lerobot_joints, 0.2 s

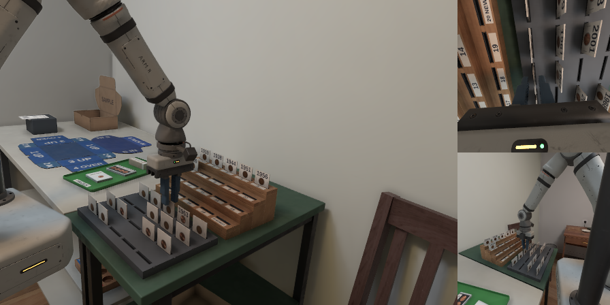R joints -69 26 118 0 36 83, 224 428 884, 0 0 -100, -23 -97 0, 18. Torso joints 472. Base. Camera 733 -135 1238, -50 82 -28, 84 54 8
{"j1.pos": -69.2, "j2.pos": 26.3, "j3.pos": 117.8, "j4.pos": -0.4, "j5.pos": 36.0, "j6.pos": 82.6, "grip.pos": 16, "t1.pos": 472.4, "forward.pos": 0.0, "left.pos": 0.0, "turn_left.pos": 0.0}

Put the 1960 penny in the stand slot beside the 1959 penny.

{"j1.pos": -69.2, "j2.pos": 27.6, "j3.pos": 118.1, "j4.pos": -0.5, "j5.pos": 34.4, "j6.pos": 82.6, "grip.pos": 16, "t1.pos": 472.5, "forward.pos": 0.0, "left.pos": 0.0, "turn_left.pos": 0.0}
